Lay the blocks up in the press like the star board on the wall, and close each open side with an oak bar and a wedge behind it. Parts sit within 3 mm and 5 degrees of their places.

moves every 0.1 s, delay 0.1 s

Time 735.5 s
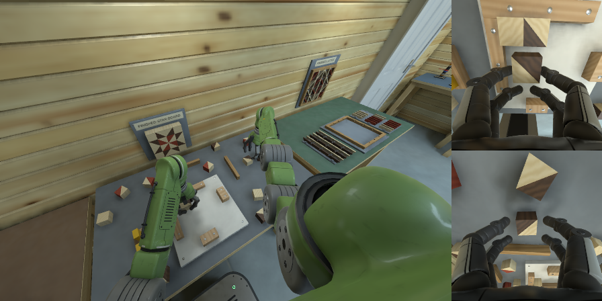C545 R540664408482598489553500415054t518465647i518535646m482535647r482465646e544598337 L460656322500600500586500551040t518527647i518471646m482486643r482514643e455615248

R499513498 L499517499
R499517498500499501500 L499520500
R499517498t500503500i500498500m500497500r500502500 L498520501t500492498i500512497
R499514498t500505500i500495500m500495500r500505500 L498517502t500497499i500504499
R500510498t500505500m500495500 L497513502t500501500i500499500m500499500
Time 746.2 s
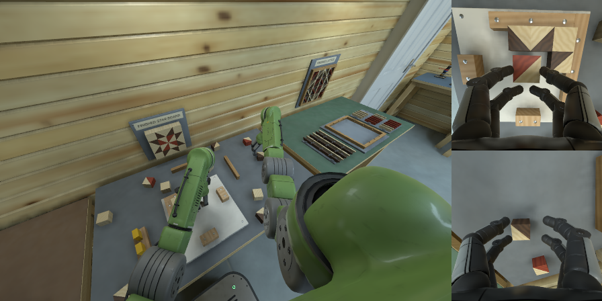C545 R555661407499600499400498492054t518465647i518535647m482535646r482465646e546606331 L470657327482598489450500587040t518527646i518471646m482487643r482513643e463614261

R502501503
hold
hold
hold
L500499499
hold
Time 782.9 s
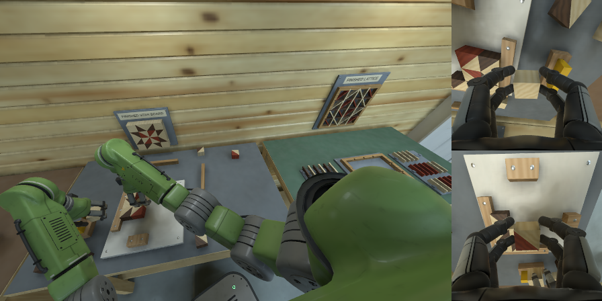C545 R417647329500600499518499402039t518472646i518527647m482528647r482473646e483604294 L372652310492598519408500461039t518527646i518473646m482472646r482528647e424624246

hold
hold
Rm500480494
hold
hold
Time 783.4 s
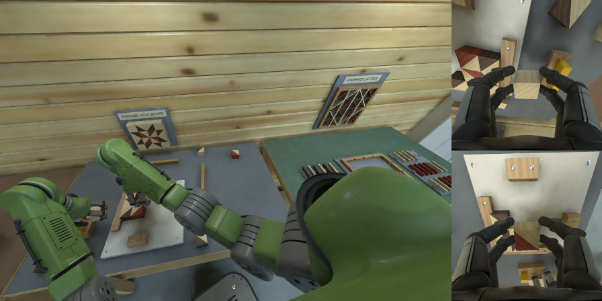C545 R417647329500600499518499402039t518472646i518527647m482528647r482473646e483604294 L372652310492598519408500461039t518527646i518473646m482472646r482528647e425624246

hold
Rr500519495
hold
Rm500479494
hold
Lr500481493
hold
R503506500
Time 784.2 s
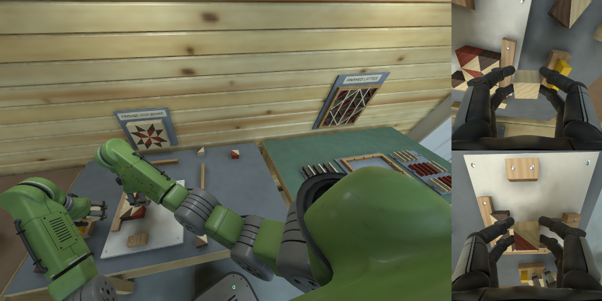C545 R417647329500600499518499402039t518472646i518527647m482528647r482472647e483604294 L372652310492598519408500461039t518527646i518473646m482472646r482528646e424624246

R506519500m500479493 Lr500481494
R508529500
R508530500
R506528500501500500500
R502524500
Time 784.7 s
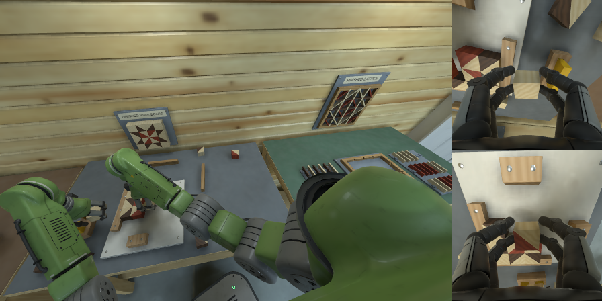C545 R420659330500600500518500402039t518472646i518527647m482527647r482472647e486611293 L372652310492598519408500461039t518527646i518473646m482472646r482528646e424624246

R498520499t500494500i500506500m500486495r500513495
R496514499t500493500i500508500m500489495r500511496 Lm500521494r500480495
R497509499i500507500m500490496r500509496
R499504499t500497500m500492497r500508497
R501501499m500493498r500507498 Lr500480495
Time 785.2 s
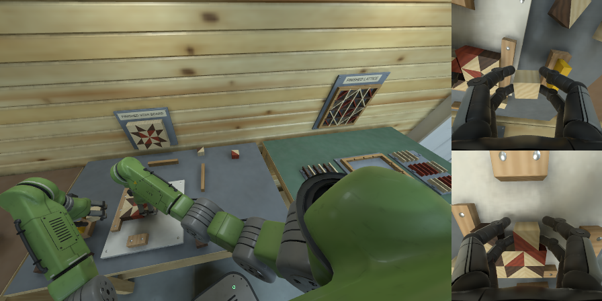C545 R418668330501600500518500402052t518466646i518534647m482528645r482471646e486616293 L372652310492598519408500461039t518527646i518473646m482473647r482528646e425624246

Rm500494498r500506498
Rm500496499r500505499
Rm500497499r500504499
Rm500498500r500503500
Rm500499500r500502500
Rm500500501r500501500 Lr500479494
Rm500501500r500500501 Lm500520494
Rm500502501r500499501
Rm500502500r500498501
Rm500503501r500497500
Rm500504500r500496500
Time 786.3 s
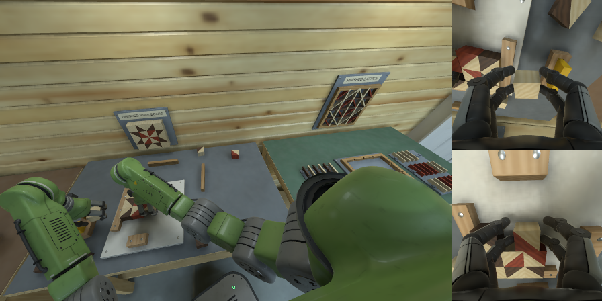C545 R418668329500600500518500402054t518465646i518535647m482531646r482469646e485616293 L372652310492598519408500461039t518527646i518473646m482473646r482528647e424624246

Rr500496500
Rm500502500
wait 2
R501499499501500501500
R502498499503500501500
R502497498507500501500
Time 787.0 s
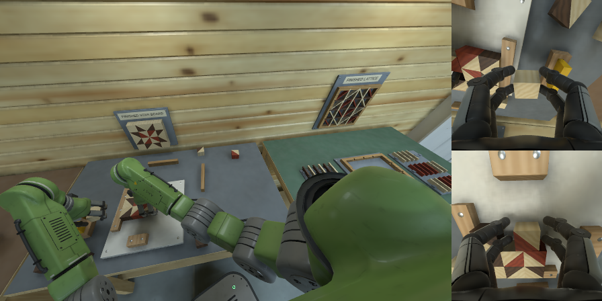C545 R418668329500600501518501402054t518465646i518535647m482535646r482465646e486617293 L372652310492598519408500461039t518527646i518473646m482473646r482528647e424624246

R502495497514500502500
R503495497518500503500 Lr500478493
R503495498519500504500
R502496503515500503500
R499498511
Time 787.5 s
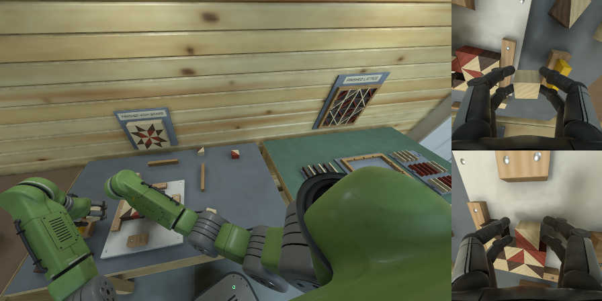C545 R418666329495597525517525405054t518465646i518535647m482535646r482465646e491623284 L372652310492598519408500461039t518527646i518473646m482473647r482528647e424624247

R498499516502500500500
R497500518
R498500514
R499499508
R500496500 L505498500500498500500
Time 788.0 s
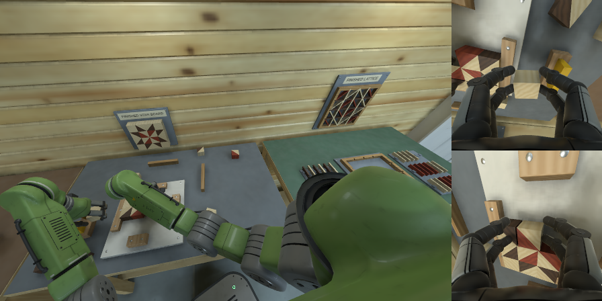C545 R417666337495595531517532407054t518465646i518535647m482535646r482465646e489623286 L372653310492598519408500461039t518527646i518473646m482472647r482528647e424624246

R502492494 L509499503500495500500
R506487492500501500500 L515500507500491500500
R513482494498502500500 L521501511500487500500
R523483495497504500500 L526501514500484500500
R532490494496506500500 L529501515500483500500
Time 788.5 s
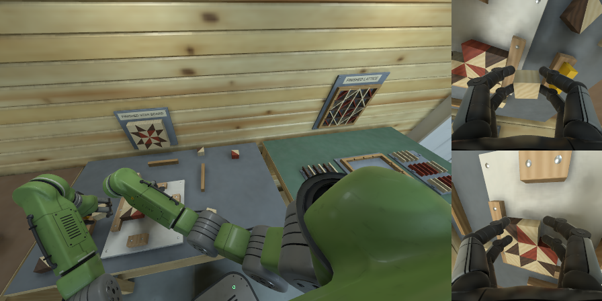C545 R419661335495595530516531406054t518465646i518535647m482535646r482465646e491622286 L377653313490598518413500450039t518527646i518473646m482472647r482528647e427626248

R539496492494507499500 L530501515500482500500
R544498492493508499500 L529501515500481500500r500478493
R546499491493508499500 L529501516501481500500
R546500491493508499500 L530501516501481500500
R546500491493509499500 L530501515500481500500
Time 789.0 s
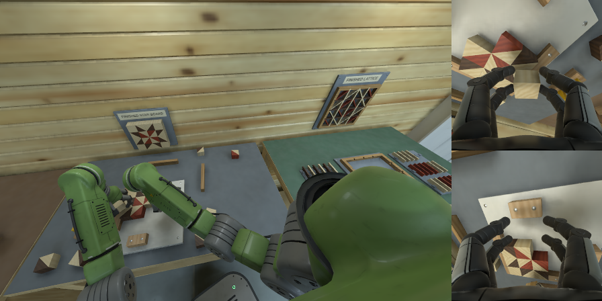C545 R438658331498598521504522402054t518465646i518535647m482535646r482465646e503625283 L392654321484598514435500424039t518527646i518473646m482472647r482528647e434628252

R546500491493509499500 L529501516500481500500r500477493
R546500491493508499500 L529502516500481500500
R546500491493508499500 L529501516500481500500m500519495
R545502491493508500500 L529501515500482500500
R542503491493508500500e516500493 L529501515501482500500e511492513
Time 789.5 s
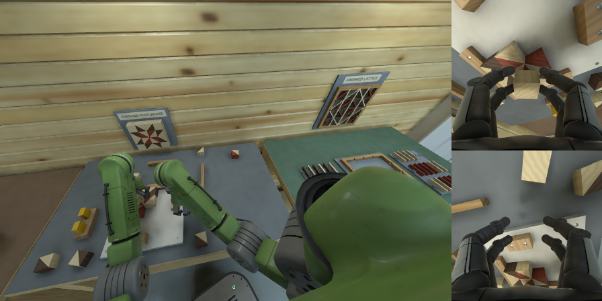C545 R462658326500600510489510401054t518465646i518535647m482535646r482465646e519625278 L407655330480598507465499406039t518527646i518473646m482472647r482528647e440627259

R536506492494507500500 L529501515501481500500m500520494e511490514
R528509494496506500500 L528501515501481500500r500478493e510489515
R520510496497504500500 L527502514501482500500e510490516
R511506497 L525501514501483499500e509490515
R505503498 L522501512500485499500m500521494e508490514
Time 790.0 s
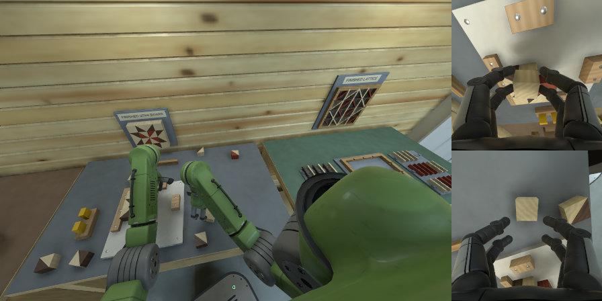C545 R478662323499600501478501402054t518465646i518535647m482535646r482465646e530628272 L421657338478598500498500400039t518527646i518473646m482472647r482527647e445623266

L519500510500488500500e507492512
L513500506501492500500r500479493e505495508
L506499502501496500500m500521493
hold
hold
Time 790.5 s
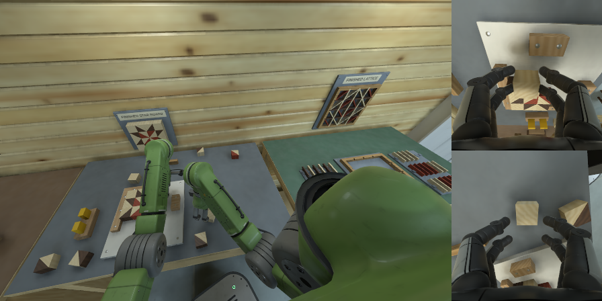C545 R480663322500600500478500402054t518465646i518535647m482535646r482465646e531629271 L430657343479598496518500402039t518527646i518473646m482472647r482527647e448619271

hold
Lm500521493
hold
R499500499 L499500499
Re502482498
Re502482498
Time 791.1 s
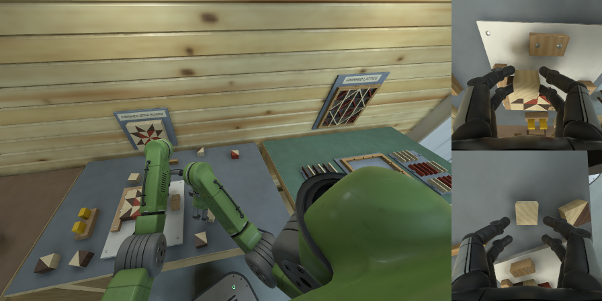C545 R479663322500600500478500402054t518465646i518535647m482535646r482465646e530629272 L429658343479598496518500402039t518527646i518473646m482472647r482527647e448619271

Lm500522493
hold
R500501499 L500500498
R500507499500501499500 L500508498500502500500r500480493
R500513499500502499500e500503500 L499516497500504499500
R499517499e502505499 L497520497e499507497
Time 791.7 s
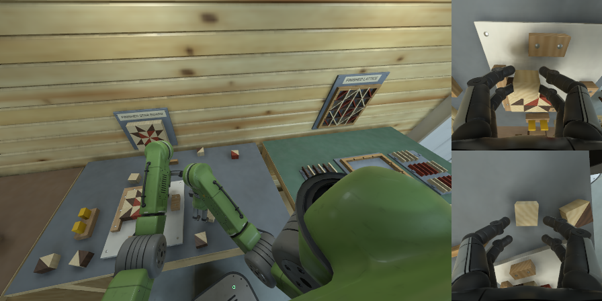C545 R479665323501600500477500403054t518465646i518535647m482535646r482465646e530630272 L429660343479598497516500401039t518527646i518473646m482472647r482527646e448620271

R499517498500501500500t500503500i500497500m500497500r500502500e502506498 L496520498t500503500i500497500m500519493r500483494
R500514498t500508500i500492500m500492500r500508500e501506499 L496517498t500508500i500492500m500514494r500488495e499505499
R500510499t500512500i500488500m500488500r500512500e501504499 L496513498t500507500m500512495r500489496
R500504499t500511500i500488500m500488500r500512500 L497506498m500510496r500490496
Rt500500499i500497499m500499499r500501499 Lm500509497r500491497
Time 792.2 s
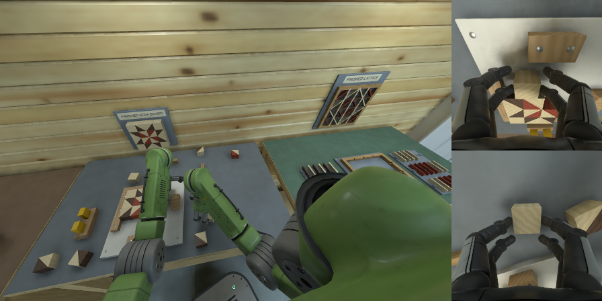C545 R479672323501600500476500403041t518472647i518530647m482527646r482473646e531631271 L427668342480598497514500401052t518534646i518466646m482473645r482529645e447623269

R500501498t500503498i500492497m500497498r500502498 L499500499m500508498r500492498
Rt500507497i500487496m500494497r500506497 L500500499m500506498r500493498
R500497499i500488497 Lm500505499r500494499
R500492499t500511498i500486497m500492499r500508499 Lm500504499r500495499
R500485499m500495499r500505499 Lm500503500r500496500
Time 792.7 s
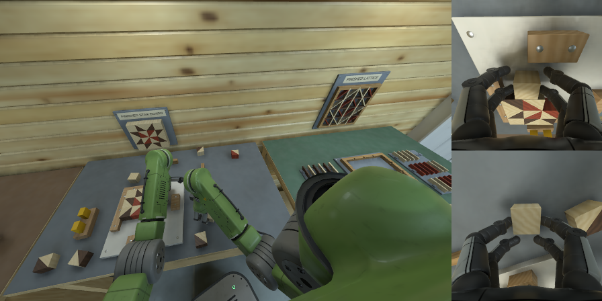C545 R479671322501600500476500403041t518471646i518528646m482519644r482481644e531631271 L427669342480598497514500401054t518535646i518465646m482472645r482529645e447624269

R500479499t500511498 Lm500502500r500498500
R500474499i500485497 Lm500500501r500499500
R500471499 Lm500500501r500500501
R500474499 Lm500499501r500501501
R500481499 Lm500498500r500502501
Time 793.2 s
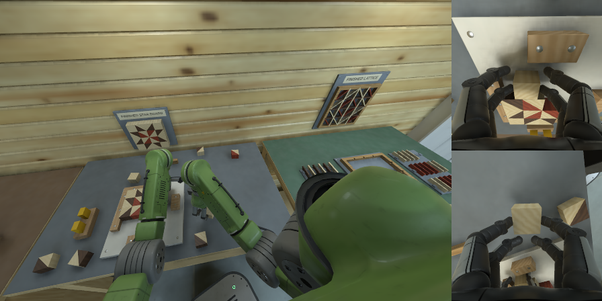C545 R479659322500600500476500403040t518473647i518529647m482515643r482485643e531624271 L427669342480598497514500401054t518535646i518465646m482470646r482530646e447624269

R500490499 Lm500497500r500503500
Lm500496500r500504500
L500499499r500504500
hold
Lm500498500
hold
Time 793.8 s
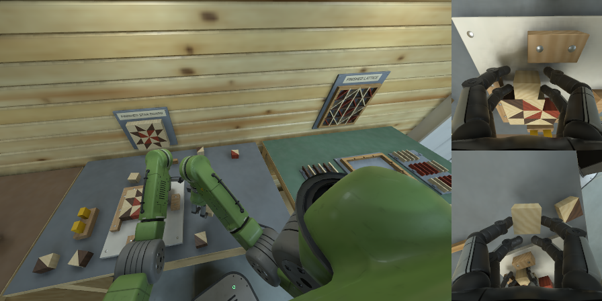C545 R479656322501600500476500403040t518473647i518528647m482515643r482485643e530620272 L427669342480598497514500401054t518535646i518465646m482466646r482535646e447624269

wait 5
L500498499502500501500
L500498498505500501500
L501497497511500501500
L501496497516500502500
L501494497519500503500
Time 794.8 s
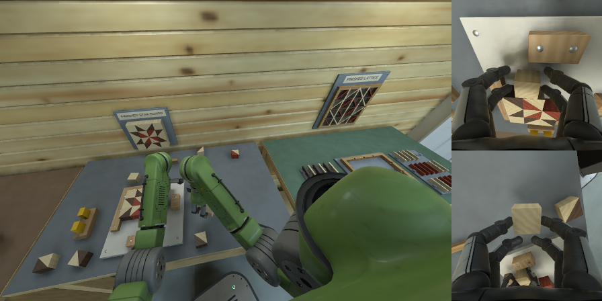C545 R479656322501600500476500403040t518473647i518528647m482515643r482485643e530620271 L427668342478597508514511402054t518535646i518465646m482465646r482535646e448627264

L501495499518500503500
L500497506512500502500
L498499514
L496499518
L496500517
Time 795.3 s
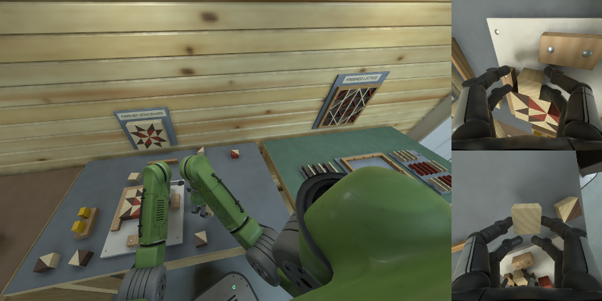C544 R479656323501600500476500403040t518473647i518528647m482515643r482485643e530620272 L426666347475593528513532406054t518535646i518465646m482465646r482535646e449635256

L497499511
L497498504
R496498497500497500500 L499494496
R491499496500493500500 L500489491
R485499496500489500500 L494485488499500499500
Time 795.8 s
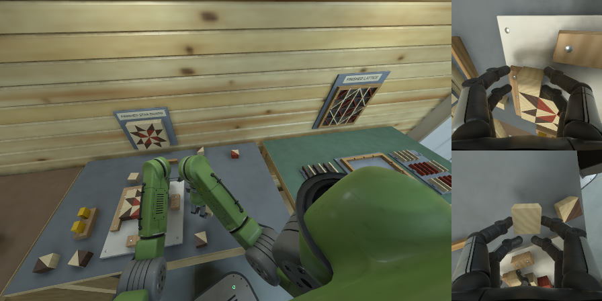C545 R478656322501600500479500402040t518473647i518528647m482515643r482485643e530620272 L425665350475593528513532406054t518535646i518465646m482465646r482536646e448633260

R481500495500486500500 L486483486
R478499494500484501500 L477483481498499498500
R476499493500482501500 L471486475497498498500
R475499493500482500500 L466492471496498497500
R476499493500482500500 L463497469496498497500
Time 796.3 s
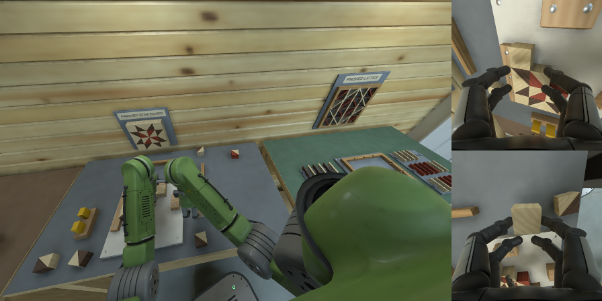C545 R467656319501600500507500400040t518473647i518528647m482515643r482485643e525619275 L415657340477594525516528405054t518535646i518465646m482465646r482535646e445632257

R476499493500482501500 L462499468496498497500
R476499493500481501500 L463499468496497497500
R476500493500481500500 L463500468496497497500
R476499494500482500500 L463500468496498497500
R476499494500482501500 L463499469496498497500
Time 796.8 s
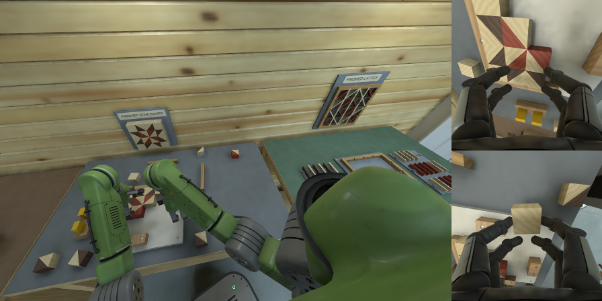C545 R454656316501600500540499408040t518473647i518528647m482515643r482485643e516617278 L395657323483597517521521405054t518535646i518465646m482465646r482535646e437631251

R476499494500482501500 L463499469496498497500
R477499493500482501500 L463500468496497497500
R477499493500482501500 L463499468496497497500
R477499494500482501500 L463499468497498496500
R476499494500482501500 L462499468497498497500
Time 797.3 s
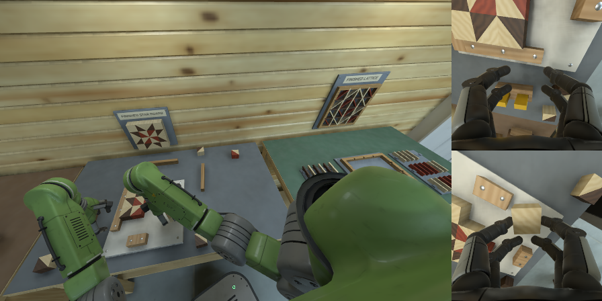C545 R441656313501600499568499427040t518473647i518528647m482515643r482485643e508614280 L375657306489599511526513404054t518535646i518465646m482465646r482535646e428628246

R476499493500482501500 L463499469496497497500
R476499494500482501500 L463499469496497497500
R477499494500482501500 L464499469497497497500
R477499494500482501500 L464499468497498497500
R477499494500481501500 L466502470497498497500
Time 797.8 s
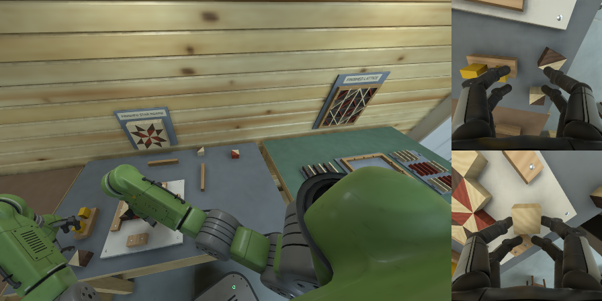C545 R427656310501600499588499453040t518473647i518528647m482515643r482485643e498611282 L355658290495600505531506405054t518535646i518465646m482465646r482535646e417623243

R477499494500481501500 L469506473497498497500
R478499494500482501500 L476509479497498498500
R478499494500482501500 L483509484498498499500
R477499494501482501500 L490506490
R477498494501482501500 L496502494
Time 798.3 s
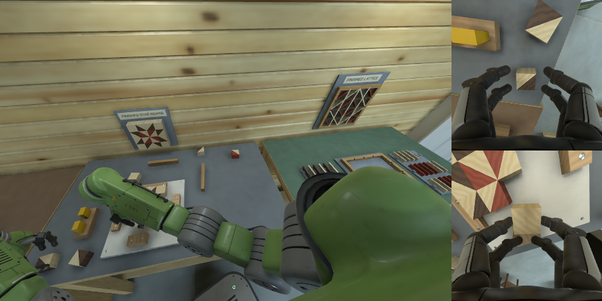C545 R415656307501600499599499486040t518473647i518528647m482515643r482485643e488607283 L342662278501600500535500406054t518535646i518465646m482465646r482535646e407620241

R479498494500483501500 L499500497
R481499495500485501500 L501499499500500500500
R485499496500488501500
R489499497500491501500
R494499498500494501500
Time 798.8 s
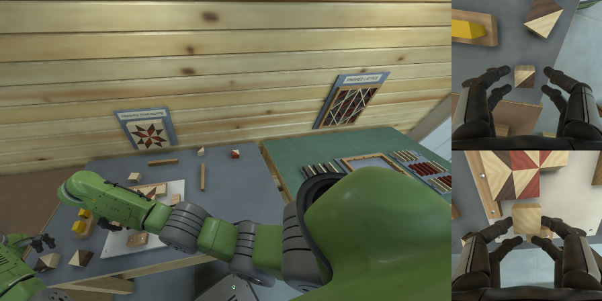C545 R404656305501600500599499513040t518473647i518528647m482515643r482485643e478601283 L341662277500600500535500406054t518535646i518465646m482465646r482535646e406620241

R498499498500497500500
hold
hold
R502499500500500501500
hold
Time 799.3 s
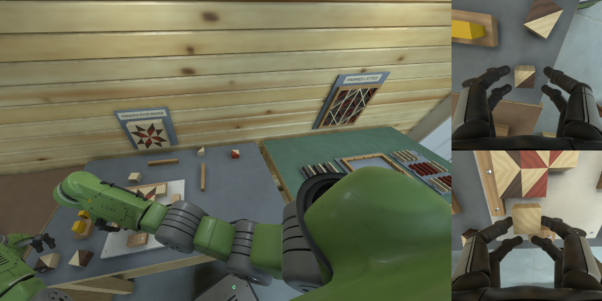C545 R402656304501600500599499517040t518473647i518528647m482515643r482485643e476600283 L341662277500600500535500406054t518535646i518465646m482465646r482535646e406620241

hold
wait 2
L503499500
R503499500
L503498500
hold
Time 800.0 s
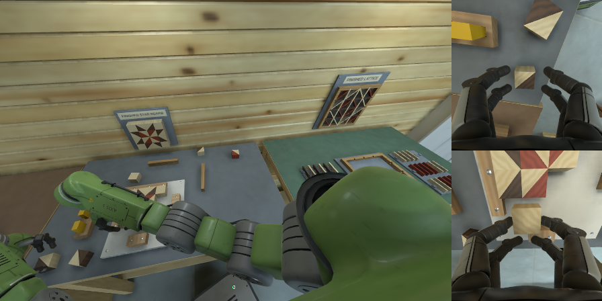C545 R403656305500600500599500517040t518473647i518528647m482515643r482485643e477600283 L341662277500600500535500406054t518535646i518465646m482465646r482535646e406620241

hold
hold
R501507499 L500507500
R502516500501500500500 L499514501
R502520501 L499517502
R501519503t500508498i500488497 L500516502t500498500i500502500m500502500r500497500
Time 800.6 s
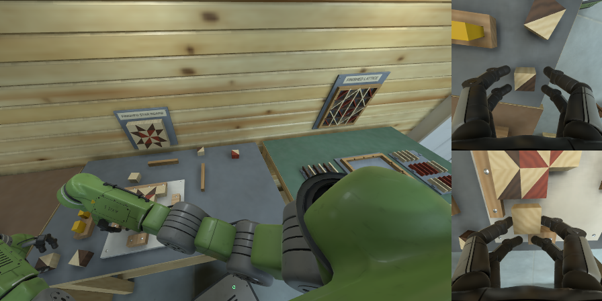C545 R403659305501600500599499517040t518473647i518528647m482515643r482485643e477602283 L341665278501600500535500406054t518535646i518465646m482465646r482535646e406621241

R501516504t500503499i500496499 L501514500t500495500i500505500m500504500r500495500
R501513504t500499500i500501500m500501500r500499500e498500503 L502509500500501501500
R501507502t500499500i500501500m500502500r500498500e498497502 L501504499t500496500i500505500m500504500r500495500
R502502501t500498500i500502500m500503500r500497500e499499501 L502502499t500496500i500504500m500504500r500496500
R502500500500500502500t500498500i500502500m500503500r500497500 Lt500499500i500502500m500502500r500498500
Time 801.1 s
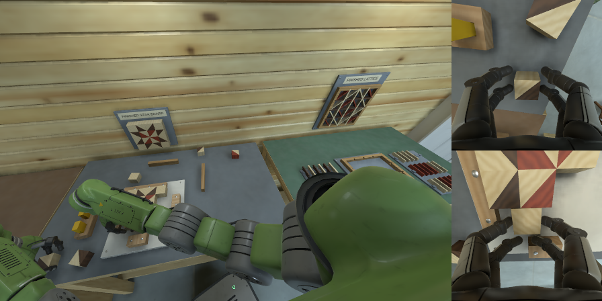C545 R402668306501600500599499517043t518471647i518530647m482516643r482484643e476605283 L340672278500600500534500406045t518530646i518469646m482468646r482531647e407625241

R502499500499500505500t500494500i500505500m500508501r500492501 L501498500t500495499i500507499m500507499r500493499
R503497500498500511500t500494500i500506500m500514503r500486503 L501495500t500493498i500511497m500512497r500488497
R505495500497500517500t500496500i500503500m500514503r500486503 L502491500t500492498i500512497m500513497r500487497
R505495499497500519500t500499500m500511502r500489502 L502484499t500502501i500497501m500502500r500499500
R503494498497500518500m500506501r500494501 L503478499t500505502m500502501
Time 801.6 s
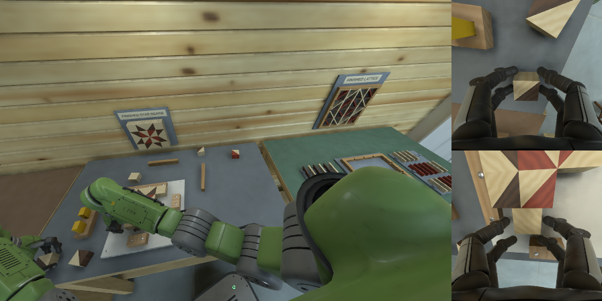C545 R403667307486599498597514517055t518465647i518535647m482528645r482472645e485612283 L341671278500600500534500406026t518522645i518480644m482471646r482528646e407624241

R495496498498500511500 L506473501500503500500
R486499497499500504500m500502501 L511471504500506500500i500496501
R481500497r500499500 L516475506500511500500r500498500
R483500497m500501500e490496502 L521481507499514500500m500504500r500497500e512486502
R489498499e492500501 L526489509499517499500m500504499e516487500
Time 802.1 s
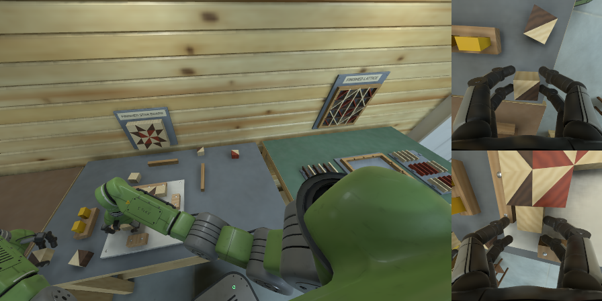C545 R397666306469595495594531516055t518465647i518535647m482535647r482466646e488617283 L344658280499600500525501403038t518527647i518473647m482471647r482529647e408619242

R496497500 L529495510500518500500m500504499
R504495501 L530499510500519500500m500504499r500496499
R510490501 L529499510500519500500m500504499r500495499
R515484501501500500500 L528499509500518499500
R521482499501500498500 L528499510500518499500m500505499r500495499
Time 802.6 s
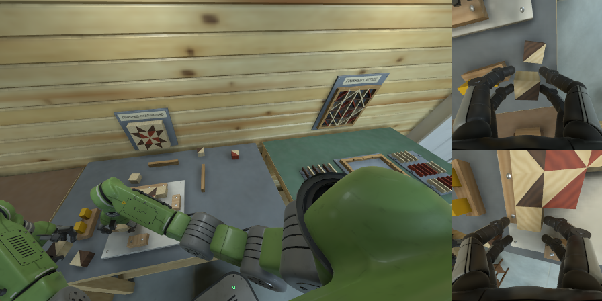C545 R395665306469595495594531516055t518465647i518535647m482535647r482465646e487618283 L358657285499600500493500400038t518527647i518473647m482471647r482529647e418618241

R530486497503500497500 L528499510500518500500r500494499
R538493496504499496500 L529499510500519500500
R546497495504499495500 L530499509500519499500m500505498r500494498
R549499496504499495500 L529498510500518499500r500494498
R550500496504499494500 L528499510500518500500m500506498
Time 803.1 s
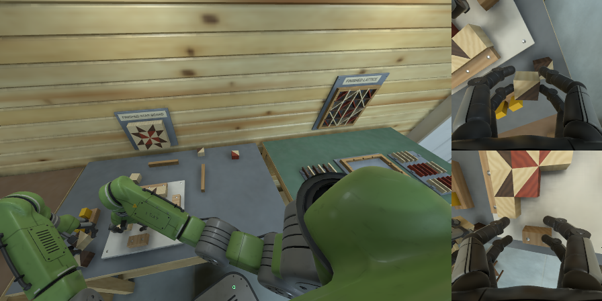C545 R412659305474596500595526518054t518465647i518535647m482535647r482465646e498621279 L372657290500600500459500409038t518527647i518473647m482471647r482529647e426618240

R550500495504499494500 L528499510500519500500r500494499
R550500495505499494500 L528500509500519500500r500493499
R551500495505499494500 L528499509500518500500
R551500496505499494500 L529499510500518500500m500507499
R551500496505499494500 L529499510500519500500
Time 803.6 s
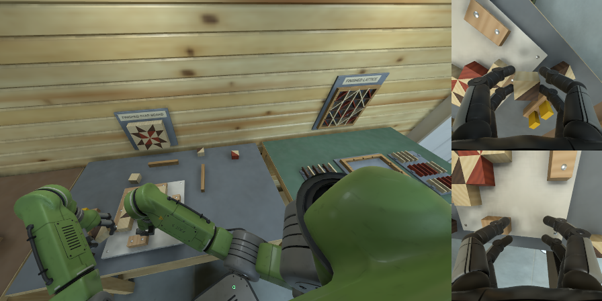C545 R438659303482598508596516522054t518465647i518535647m482535647r482465646e517625272 L387658296500600500431499427038t518527647i518473647m482471646r482529647e434618239

R551501496505498494500 L528499510500519499500
R550501495505498494500e536501486 L528499510500518499500r500492498
R547500496505499494500e533504488 L528500510500518500500m500508499
R543501496504499494500e530504488 L527499509500518500500e510496498
R535506496503499495500e526503490 L526499509500517500500
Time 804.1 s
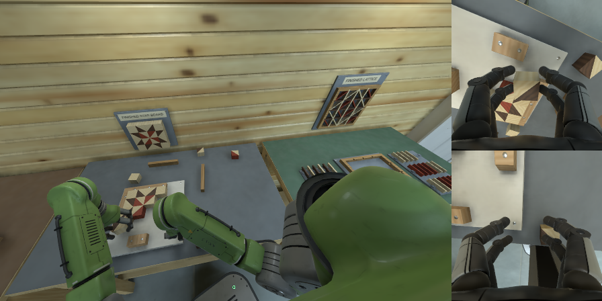C544 R463659301490598517597506525054t518465647i518535647m482535647r482465646e537625265 L401657301500600499411499455038t518527647i518473647m482471647r482528647e439617238

R526510497502499496500e522502492 L524499508500516500500
R517509498e514502495 L519500506500513499500m500509498
R509504499501500499500e507500497 L513499504501509499500r500492498e503504501
L508500503501506500500
L505499501500503500500
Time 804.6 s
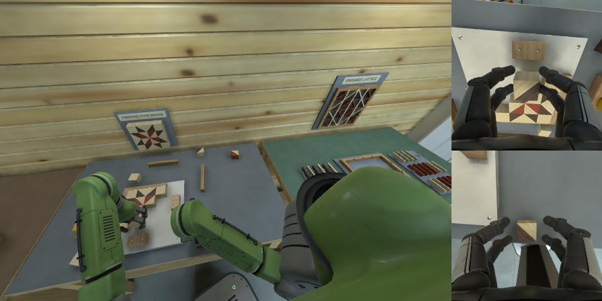C544 R475662301494598520596500527054t518465647i518535647m482535647r482465646e546626261 L412657305500600500402500479038t518527647i518473647m482471647r482528647e442617238

Lr500491498
L501499499m500510497
hold
hold
hold
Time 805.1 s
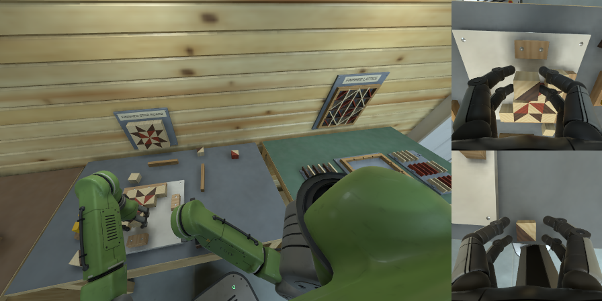C545 R476662300494598520596500526054t518465647i518535647m482535647r482465646e547626261 L413657306500600499402500482038t518527647i518473647m482472647r482528647e442617239

Lm500510498
R500500499 L500500499
R499500499 L499500499r500490498
Lm500511498
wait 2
R500507499 L501508499501501500500m500511497
